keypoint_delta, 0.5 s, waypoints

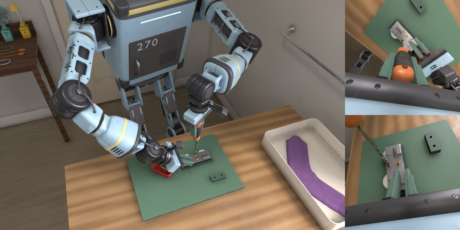R 58 896 617, 72 65 25, 33 0 -94, 10. L 82 754 655, 0 100 1, -63 1 -78, 31. Base. Camera 942, -1 72 70, 100 1 0

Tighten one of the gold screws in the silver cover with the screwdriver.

R500500501503500489497500507 L499503499533501520467501480 B500500500
